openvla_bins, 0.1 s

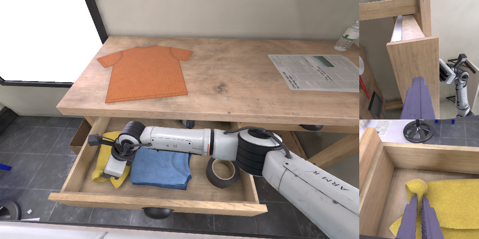R -266 195 552, -56 59 59, 4 -69 73, 9. L -330 331 434, 43 -76 49, -4 -55 -83, 0. Base. Head 3 52. Camera 588, 0 -62 -79

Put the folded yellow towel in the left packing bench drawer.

128 128 128 131 129 128 11 128 128 128 128 128 128 0 128 128 128 128 128
